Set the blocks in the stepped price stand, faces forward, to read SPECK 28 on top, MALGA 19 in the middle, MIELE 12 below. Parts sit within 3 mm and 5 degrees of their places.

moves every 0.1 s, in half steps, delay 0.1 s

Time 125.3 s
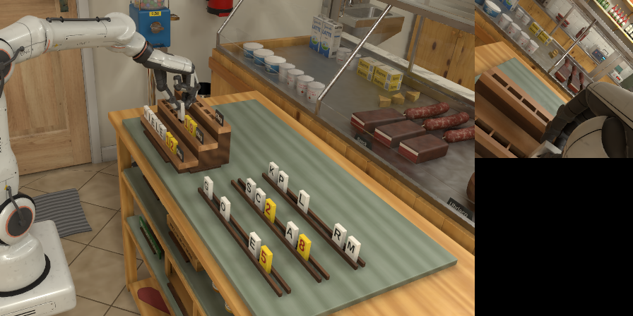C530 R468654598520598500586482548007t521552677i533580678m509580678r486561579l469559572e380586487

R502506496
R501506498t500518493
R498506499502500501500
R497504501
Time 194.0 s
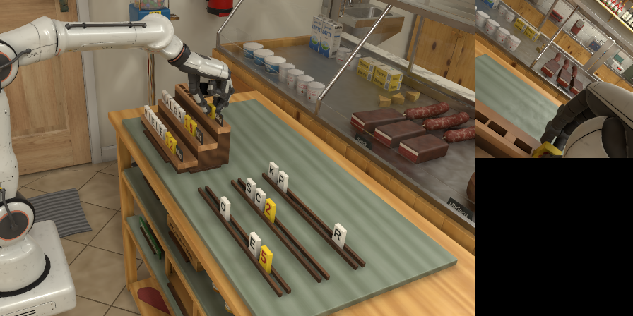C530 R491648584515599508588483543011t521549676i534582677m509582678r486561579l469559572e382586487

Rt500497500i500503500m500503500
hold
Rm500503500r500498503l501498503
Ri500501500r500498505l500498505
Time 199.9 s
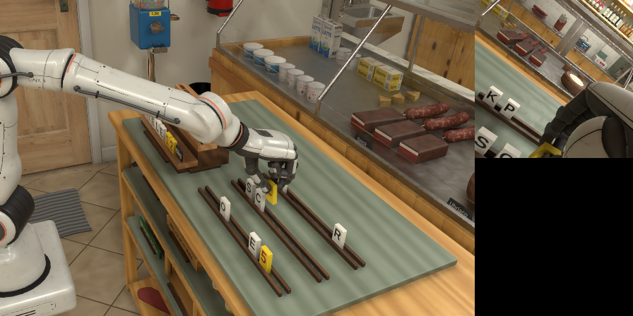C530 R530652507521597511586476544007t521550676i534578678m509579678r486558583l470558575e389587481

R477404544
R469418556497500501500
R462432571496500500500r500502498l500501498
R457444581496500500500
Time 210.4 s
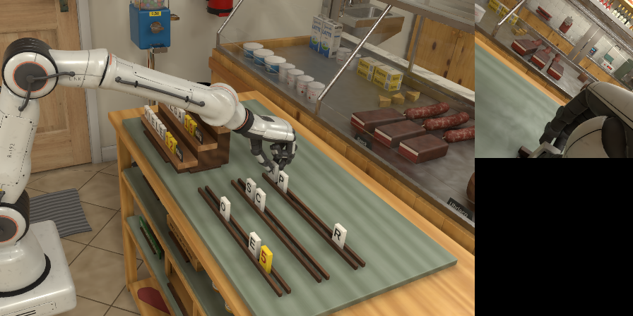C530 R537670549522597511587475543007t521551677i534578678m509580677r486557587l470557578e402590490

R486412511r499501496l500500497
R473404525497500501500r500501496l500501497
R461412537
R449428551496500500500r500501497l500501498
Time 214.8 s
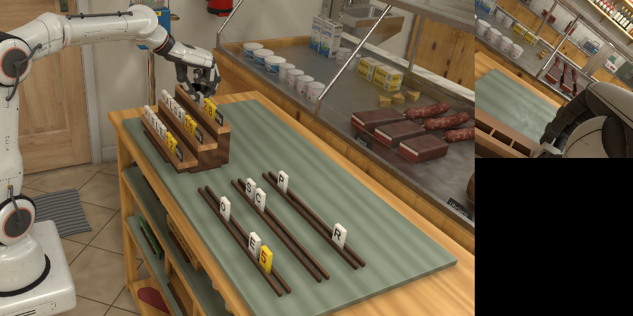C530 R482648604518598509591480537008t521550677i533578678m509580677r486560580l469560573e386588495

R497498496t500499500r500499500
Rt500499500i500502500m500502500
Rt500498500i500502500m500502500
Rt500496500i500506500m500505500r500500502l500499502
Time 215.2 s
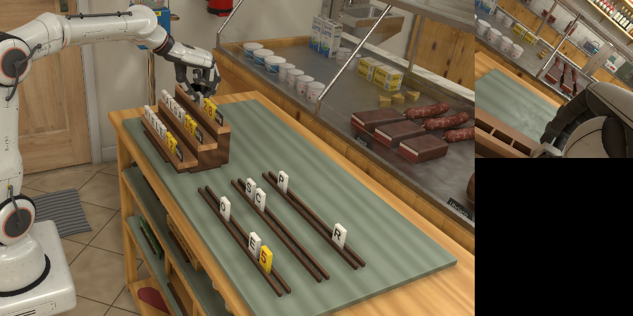C530 R481648604518598509591480537012t521548677i534581678m509583677r486559580l469560573e386588495

Rt501497500i500506500r500497504l499500504
Rt501499500m500502500r500498508l500498505
Rr500499506l502497508
Rr500500504l502497505
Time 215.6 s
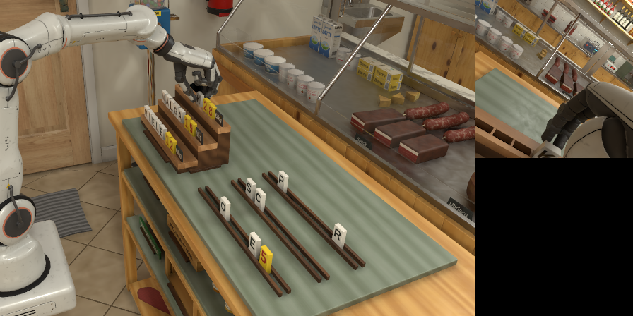C530 R481648604518598508591480537019t521546677i534587678m509586677r486557588l469557581e386588495

Rr500500503l501498504
R497492496t500498500i500502500m500503501r500500503l500500502
R498474495r500500503l500500503
R502454490m500502500r500500503
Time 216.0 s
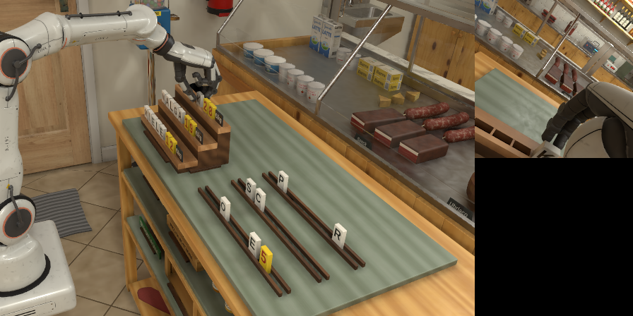C530 R481644604518598509591480537023t521544677i534588678m509589678r486557592l469556584e385588495

R516442466
R530444437501498498500
R543466414r500500501
R548494403501498498500
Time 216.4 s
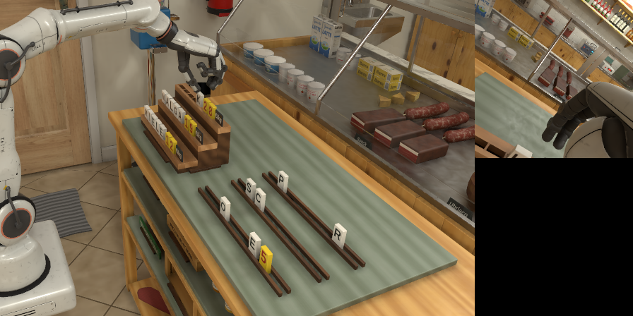C530 R487636592519598509590479538023t521544677i534589678m509589678r486557593l470556585e383587489

R551510398501496498500
R550514400
R551516398499498497500
R550516400
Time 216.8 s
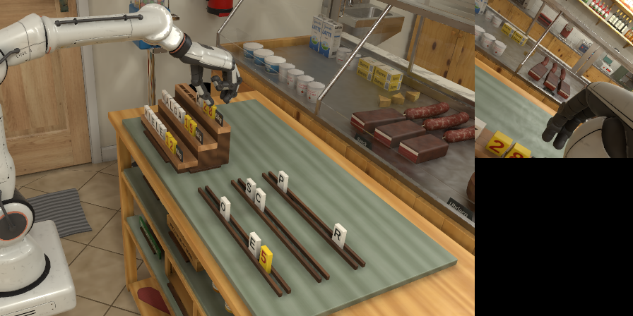C530 R499639568520598510589478541023t521544677i534589678m509589678r486557594l470556585e378586482

R549514401499498497500
R549516401
R551518398501498498500
R550516400
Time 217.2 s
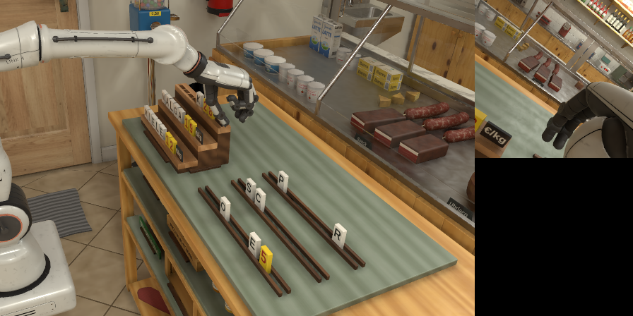C530 R510643547520597511588477542023t521544677i534589678m509589678r486557594l470556585e375586481

R550516400499498497500
R550520400
R549530401499498497500
R545542409
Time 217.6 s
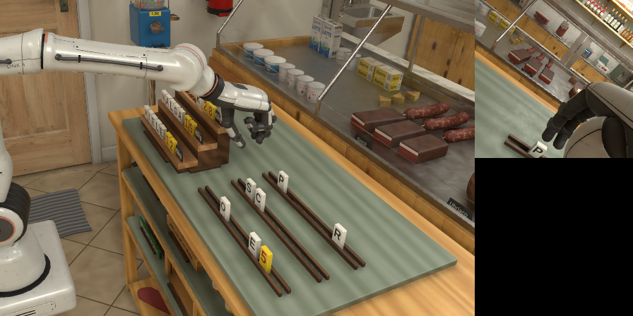C530 R521648526521597512586476544023t521544677i534589678m509589678r486557594l470556585e379586482

R538562425
R525578448498500499500
R515576469
R504558486
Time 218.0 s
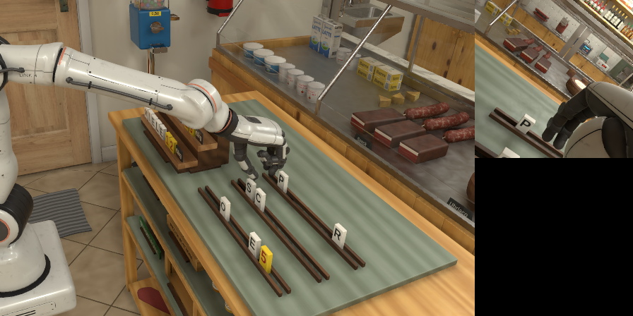C530 R526664515521597512586476544023t521544677i534589678m509589678r486557594l470556585e386587482

R500530496
R498508499
hold
R497498501
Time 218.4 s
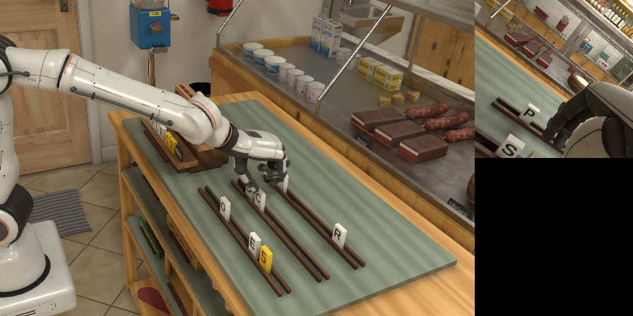C530 R526666515522597511586476544023t521544677i534589678m509589678r486557594l470556585e387587482

hold
hold
R497498501
hold
R497500501
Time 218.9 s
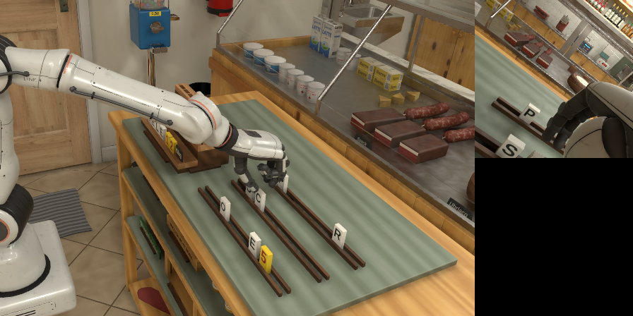C530 R526666515522597511586476544023t521544677i534589678m509589678r486557594l470556585e386587482

hold
hold
hold
R500508500
R500520500
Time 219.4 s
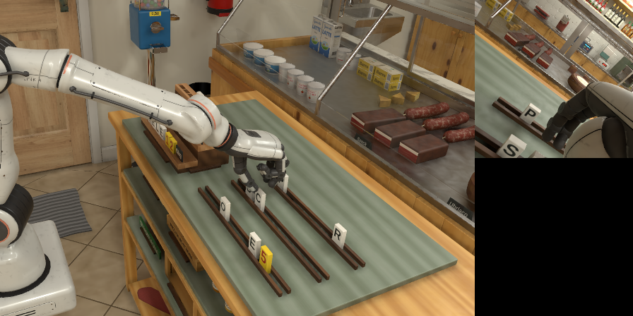C530 R526667516522597511586475544023t521544677i534589678m509589678r486557594l470556585e387587482

R498528499
R498526499t500503500i500496500m500498500
R498522499t500505500i500494500m500495500
R498516499t500505500i500493499
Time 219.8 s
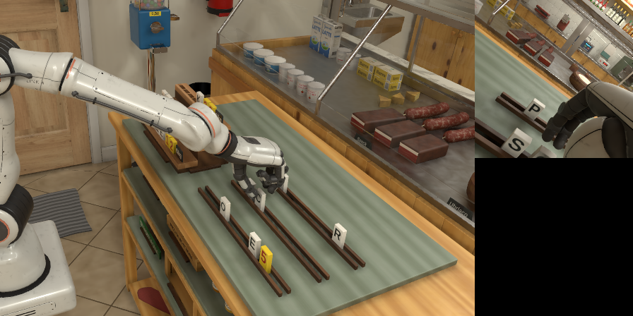C530 R526673516522597511586476544018t521547677i534585679m509587678r486557594l470556585e388587482

R498508499t500505500i500493499m500495500
Rt500505500i500494500m500495500
Rt500499500i500501500m500495500
Rt500501500i499499500m500499500
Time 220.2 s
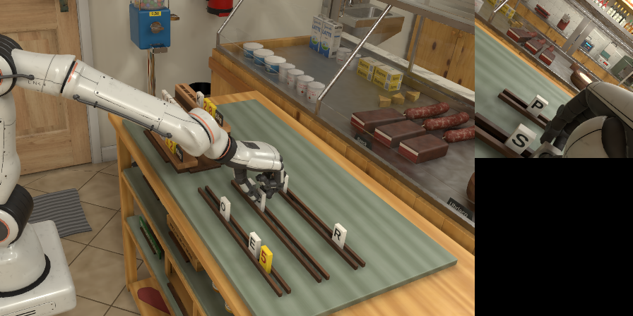C530 R526674516522597511586476544010t521550677i534580679m509582678r486557594l470556585e389587482

Rt501509497i499496498m500498498r500501499l501500499
Rt501517495i499492497m500495497r500500496l501500496
Rt502521493i498490496m499492496r500500496
R500494500t502519494i498490497r500500496l501501496
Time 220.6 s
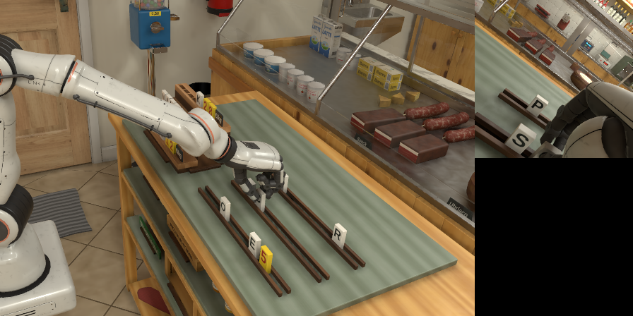C530 R526674516522597511586476544008t521551676i534580678m509581677r486557591l470556582e389587482

R500478500r500500496l501501496
R500458500r500500496
R500430500r499501496l500501497
R496414503r499501496l500501497
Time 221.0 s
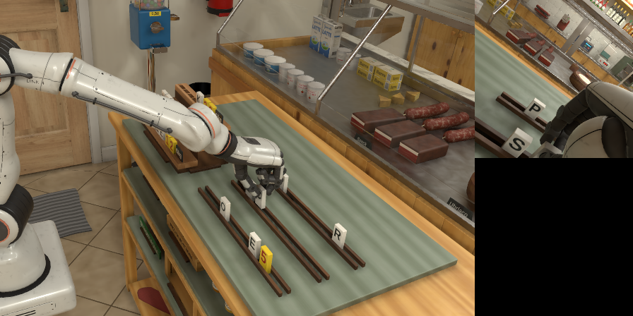C530 R526668516522597511586476544007t521551677i534579678m508580677r486557586l471557578e386587482

R487406523
R474414545r500501496l500501497
R464428567497500501500
R459444578496500500500
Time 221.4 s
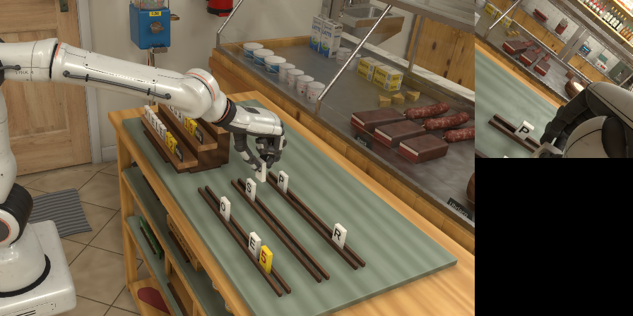C530 R521648525521597511587476544007t521551677i534579678m508580677r486558581l469559574e380586482

R456454588r500502499l500501499
R455460590497500501500
R454464589
R454464589497500501500m500493497r499502499l500500499
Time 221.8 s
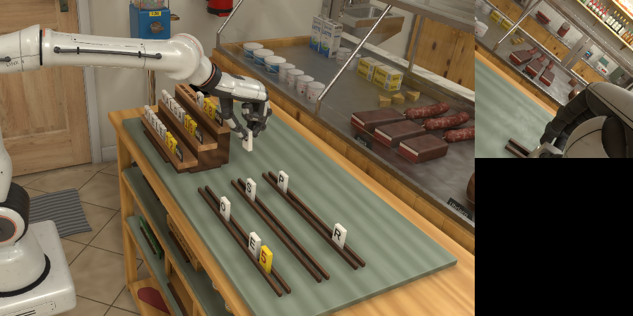C530 R512639544521597508587477544007t521551677i534579678m508580677r486560580l469560573e376586481

R454462589497500501500
R454462589497500501500
R454464587
R453464590499500502500
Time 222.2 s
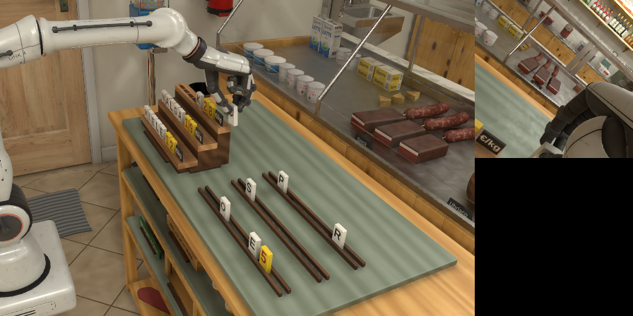C530 R502631563521598505587479544007t521551677i534579678m509580677r485561579l468560572e378586482

R454464589497500501500
R454464587497498501500
R454462589497498501500
R454464589497500501500
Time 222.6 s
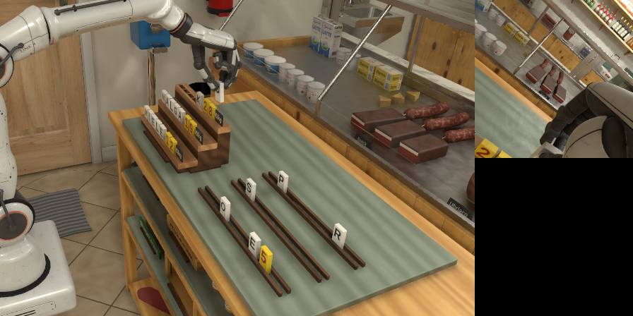C530 R492623583521598502587480545007t521551677i534579678m509580677r485561579l468560572e383587488

R454464589
R456466588499500502500
R454476589497500501500
R455496585497500501500
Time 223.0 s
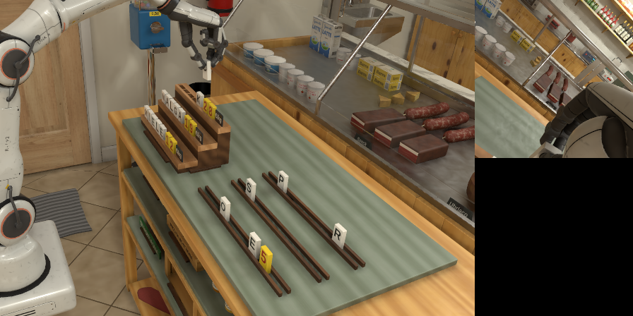C530 R484617600521598500588481544007t521551677i534579678m509580677r485561579l468560572e389589500

R463534569
R477570544
R490590517
R497592501
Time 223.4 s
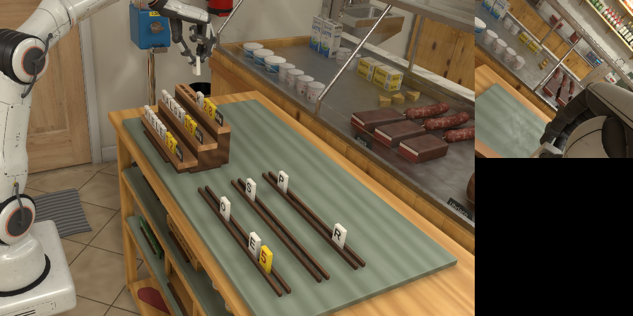C530 R477626614520598499588482544007t521551677i534579678m509580677r485561579l468560572e390590506

R500576496
R500550496
R498524495
hold
